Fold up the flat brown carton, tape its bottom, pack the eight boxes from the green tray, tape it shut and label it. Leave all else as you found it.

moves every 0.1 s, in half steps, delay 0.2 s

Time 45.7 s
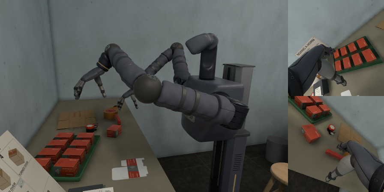C515 R476598562500600500402500481096t515488623i521606624m504606625r487607622l472604602e559502592 L442553465500600500598500519096t515512623i521394624m504394625r487393622l472396602e505531403

hold
R500496500 L500496500
R500486500e500488500 L500486500e500488500
R500474500e498474501 L502474499e500474500
R502464499e498464501 L502464499e499462498
R502454499e502456496 L502454499e500456500
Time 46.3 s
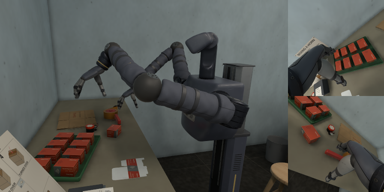C515 R476595562500600500402500481096t515488623i521606624m504606625r487607622l472604602e559499592 L442550465500600500598500519096t515512623i521394624m504394625r487393622l472396602e505528403

R500448500e506452494 L500448500e502454503
R500452500e502456496 L500454500e501458502
R500456500e502458499 L500456500e500458500
R500460500e498460501 L500460500e500460500
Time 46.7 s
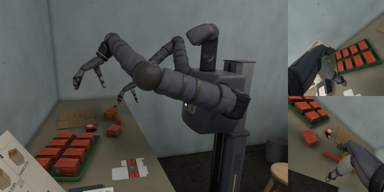C515 R476585562500600500402500481096t515488623i521606624m504606625r487607622l472604602e560489591 L442539465500600500598500519096t515512623i521394624m504394625r487393622l472396602e505519404

R500458500e500458500 L500458500e500458500
R500458500e500458500 L500458500e500458500
R500458500e500458500 L500458500e500458500
R500460500e498458501 L500460500e500460500
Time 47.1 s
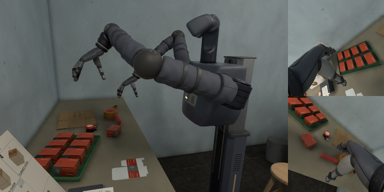C515 R476577562500600500402500481096t515488623i521606624m504606625r487607622l472604602e560482591 L442531465500600500598500519096t515512623i521394624m504394625r487393622l472396602e505512404

R500460500e500458500 L500460500e500460500
R500462500e500460500 L500462500e499462498
R502460499e500460500 L502460499e500460500
R502460499e500460500 L502458499e500458500
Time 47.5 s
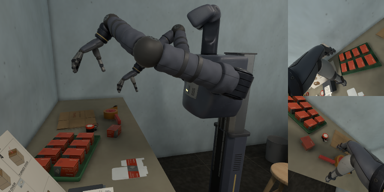C515 R476566562500600500402500481096t515488623i521606624m504606625r487607622l472604602e560471591 L442521465500600500598500519096t515512623i521394624m504394625r487393622l472396602e505500404

R500462500e498462501 L499462498e499460498
R500470500e494466506 L499470498e498466497
R500480500e495478507 L500482500e498476497
Re498492504
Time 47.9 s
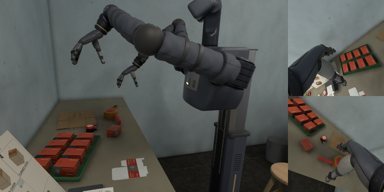C515 R476559562500600500402500481096t515488623i521606624m504606625r487607622l472604602e559464591 L442514464500600500598500519096t515512623i521394624m504394625r487393622l472396602e505494404

hold
hold
hold
hold
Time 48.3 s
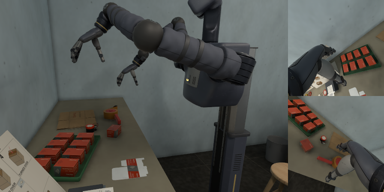C515 R476558562500600500402500481096t515488623i521606624m504606625r487607622l472604602e559461592 L442512465500600500598500519096t515512623i521394624m504394625r487393622l472396602e505491403

R499518470502494496500 L501544486501522502500
R498538441504488491500 L499590470501544502500
R495546429505486488500 L497612460501552502500
R494544430504486491500 L497610460503552501500e518580420
R497544432504484491500 L499608463503552501500e525576428
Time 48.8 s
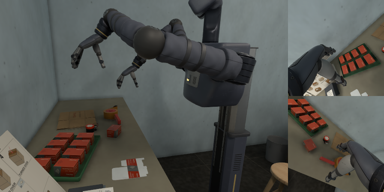C515 R477562556503600501403503477096t515488623i521606624m504606625r487607622l472604602e553465594 L442522462499600500600501503096t515512623i521394624m504394625r487393622l472396602e505498395

R501544434504484491500 L502606468502550503500
R499544436504486491500 L502606468502550503500
R496544433504486491500 L500606465503552501500
R496544430504486491500e407508455 L497608463503552501500
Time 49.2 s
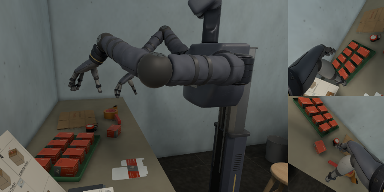C515 R476573539512599506407513465096t515488623i521606624m504606625r487607622l472604602e531478597 L442549453498600502591503459096t515512623i521394624m504394625r487393622l472396602e512520376

R496544430503486489500 L497608463502550503500
R498544429501486490500 L499606463502550503500
R499544431502486492500 L500606465502552503500
R498544434504484491500 L500606468502552503500
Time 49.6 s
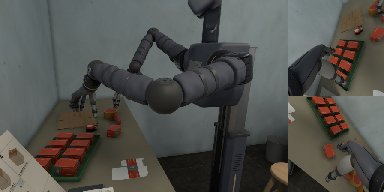C515 R475582526518598511412521457096t515488623i521606624m504606625r487607622l472604602e515479588 L441570446498600504572505431096t515512623i521394624m504394625r487393622l472396602e516531372

R499542438504486491500e437522435 L499598470502548503500
R498526462501492495500e465522467 L500562479501530502500
R500508488
L503498501498502501500
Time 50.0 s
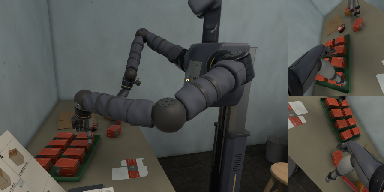C515 R475592510524596517420530448096t515488623i521606624m504606625r487607622l472604602e497483571 L441595438498600507539507408096t515512623i521394624m504394625r487393622l472396602e519546375

R502498503498500501500 L504496502
R500498500
hold
hold
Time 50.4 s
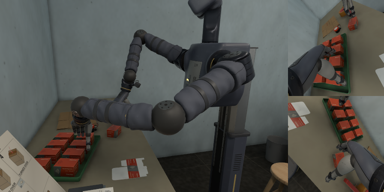C515 R475592510524596516420529447096t515488623i521606624m504606625r487607622l472604602e497483571 L442595438498600507537507407096t515512623i521394624m504394625r487393622l472396602e519545375

hold
L500498500
hold
hold
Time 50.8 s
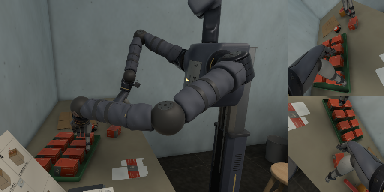C515 R475592509524596516420529447096t515488623i521606624m504606625r487607622l472604602e497483571 L441596438498600507537507407096t515512623i521394624m504394625r487393622l472396602e519545375

R500500500
hold
B500500498
B498500493
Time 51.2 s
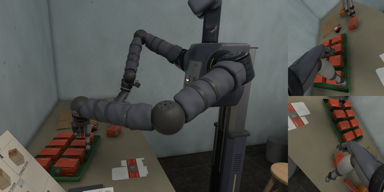C515 R475592510524596516420529447096t515488623i521606624m504606625r487607622l472604602e497483572 L441596438498600507537507407096t515512623i521394624m504394625r487393622l472396602e518545376

L500500500 B496500486
B494500478
L502498503 B492500470
R502500503 B490500463
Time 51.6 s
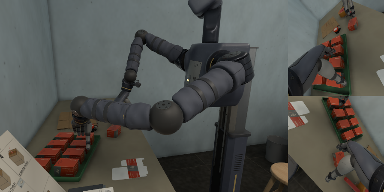C515 R477592513525596516419529449096t515488623i521606624m504606625r487607622l472604602e502483575 L441596442498600507534507406096t515512623i521394624m504394625r487393622l472396602e516545379

B488500457
B487501451
L501498502 B485501445
B484501440
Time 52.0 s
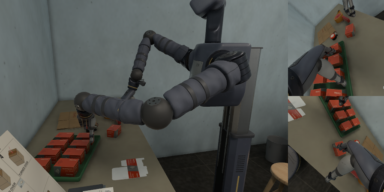C515 R487593527526596513413529459096t515488623i521606624m504606625r487607622l472604602e521483586 L443596461499600507523507403096t515512623i521394624m504394625r487393622l472396602e509545390

B482501435
R501498502 B481501430
R503498501 L503500501 B480501427
B479502424
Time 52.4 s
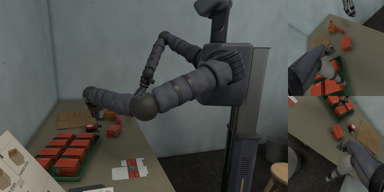C515 R505593546528596507407529477096t515488623i521606624m504606625r487607622l472604602e551483598 L449596490500600507504507400096t515512623i521394624m504394625r487393622l472396602e500545408

B479502421
B478502420
B478502419
B478502419
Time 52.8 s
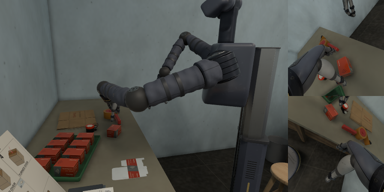C515 R533592565529596500404529499096t515488623i521606624m504606625r487607622l472604602e591483605 L466596524502600507480507402096t515512623i521394624m504394625r487393622l472396602e496545432

L500498500 B478502419
B478502420
B478502421
B479502424
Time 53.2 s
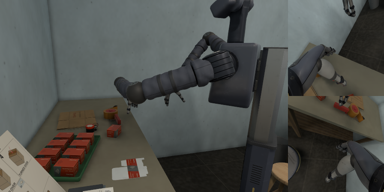C515 R567592577528596493407529523096t515488623i521606624m504606625r487607622l472604602e632483601 L491596554504600506456507410096t515512623i521394624m504394625r487393622l472396602e497545458

B480502427
B481502430
B482502435
L499500498 B483501440
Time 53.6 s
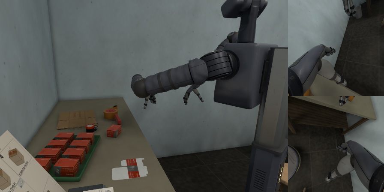C515 R596592580526596487414529542096t515488623i521606624m504606625r487607622l472604602e660483592 L517595573505600505439507421096t515512623i521394624m504394625r487393622l472396602e502545475

B485501445
L496500498 B487501449
B488501455
R498500501 B490501462
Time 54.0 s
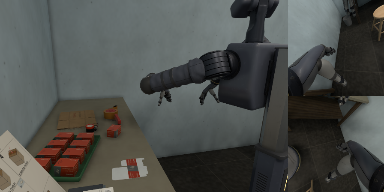C515 R625592576523596482425529559096t515488623i521606624m504606625r487607622l472604602e693483573 L546595587506600504424507436096t515512623i521394624m504394625r487393622l472396602e512545495

B492501469
L497500499 B494501476
R496500500 B496501483
L496500498 B498501491
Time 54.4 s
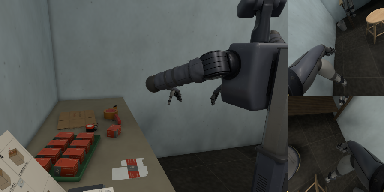C515 R639592573521596480431529566096t515488623i521606624m504606625r487607622l472604602e704483565 L561595591506600504417507444096t515512623i521394624m504394625r487393622l472396602e517545502

L497502499 B500501497
B506501499
B514501499
B522501497
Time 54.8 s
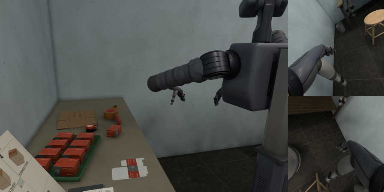C515 R642592572520596479433529569096t515488623i521606624m504606625r487607622l472604602e706483563 L565596592506600503416507446096t515512623i521394624m504394625r487393622l472396602e518546505

B529500494
B536500492
B542500494
B548500495
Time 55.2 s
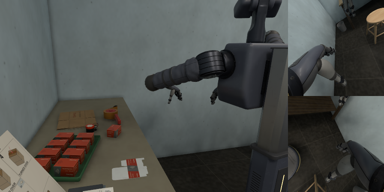C515 R637592582521596480433529568096t515488623i521606624m504606625r487607622l472604602e701483574 L560596601506600504416507446096t515512623i521394624m504394625r487393622l472396602e513546516

L498500501 B553500494
B558499495
B562499495
B566499496
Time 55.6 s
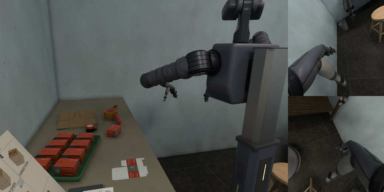C515 R629592602520596480433529568096t515488623i521606624m504606625r487607622l472604602e693483595 L552595622506600504416507446096t515512623i521394624m504394625r487393622l472396602e505546538

B568499497
B569499497
B570499498
B570499499
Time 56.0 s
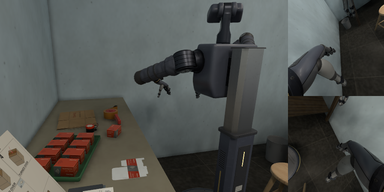C515 R619592629520596479433529569096t515488623i521606624m504606625r487607622l472604602e683483623 L543596650506600503416507447096t515512623i521394624m504394625r487393622l472396602e494545566

B569499500
B567499500
B564499501
B561499501
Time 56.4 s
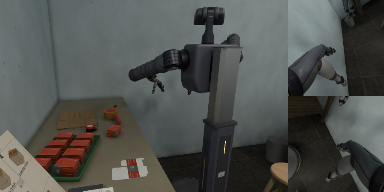C515 R609592658520596479434529569096t515488623i521606624m504606625r487607622l472604602e673483651 L532596679506600503415507447096t515512623i521394624m504394625r487393622l472396602e483545595

B557499501
B551499502
B546500502
B540500502
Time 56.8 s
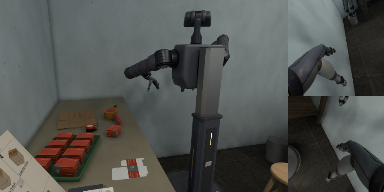C515 R600592683520596479434529569096t515488623i521606624m504606625r487607622l472604602e664483674 L523596704506600503415507448096t515512623i521394624m504394625r487393622l472396602e474545619

B533500500
B526500500
B519500500
B512500500
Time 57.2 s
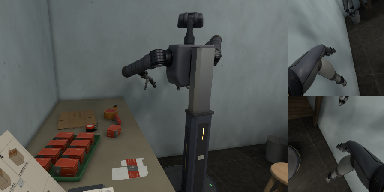C515 R593593698520596479434529569096t515488623i521606624m504606625r487607622l472604602e658483689 L517596719506600503415507447096t515512623i521394624m504394625r487393622l472396602e469545633

hold
B501500504
B502500511
B505500520
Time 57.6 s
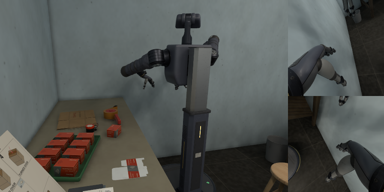C515 R592593703520596479434529569096t515488623i521606624m504606625r487607622l472604602e656483692 L515596723506600503415507447096t515512623i521394624m504394625r487393622l472396602e467546636

B507500527
R495502503 L495504503500500500500 B509500534
B511500541
L498498497 B513500548
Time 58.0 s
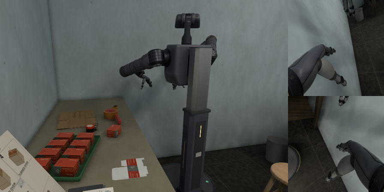C515 R583592705521596481429529565096t515488623i521606624m504606625r487607622l472604602e647483700 L505596721506600504419507442096t515512623i521394624m504394625r487393622l472396602e463545629

B515500555
L497500499 B516500560
B517501565
R497500499 B518501570
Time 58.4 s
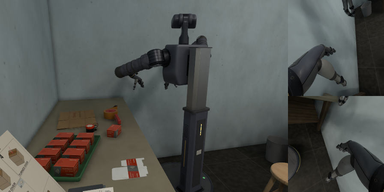C515 R562592709524596484420529553096t515488623i521606624m504606625r487607622l472604602e624483715 L483595712505600505429507430096t515512623i521394624m504394625r487393622l472396602e454545615

L499500498 B520501574
B521501577
L499500498 B521501581
B521502583
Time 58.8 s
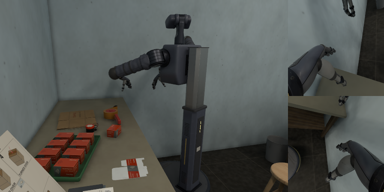C515 R532592710527596490411529535096t515488623i521606624m504606625r487607622l472604602e591483729 L454595696504600506445507417096t515512623i521394624m504394625r487393622l472396602e447545594

B522502584
B523502583
B522502583
B522502582
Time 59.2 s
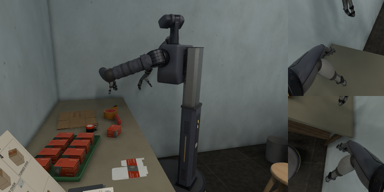C515 R498592702529596497405529512096t515488623i521606624m504606625r487607622l472604602e550483735 L426596669502600507468507406096t515512623i521394624m504394625r487393622l472396602e444546568

B521502580
B521502577
B520502573
B519501569
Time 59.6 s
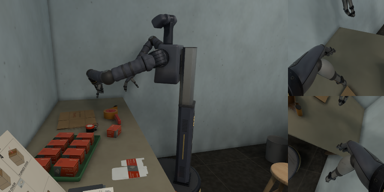C515 R467593686529596504405529488096t515488623i521606624m504606625r487607622l472604602e510483731 L405596637501600507492507401096t515512623i521394624m504394625r487393622l472396602e448546544

B517501565
B516501560
B515501555
L501498502 B513501548
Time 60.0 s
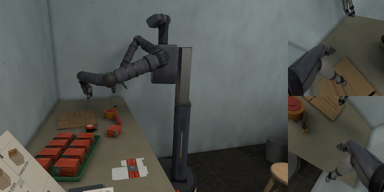C515 R447593670528596509409529470096t515488623i521606624m504606625r487607622l472604602e485483724 L396596609500600507511507401096t515512623i521394624m504394625r487393622l472396602e454546529

B511501542
B510501534
R502500503 B508501527
L501500502 B505501520
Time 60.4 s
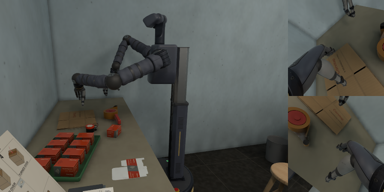C515 R432592652526596514415529456096t515488623i521606624m504606625r487607622l472604602e459483710 L391596584498600507527507404096t515512623i521394624m504394625r487393622l472396602e463546513

B503500513
R504498502 L502500503 B502500506
hold
hold
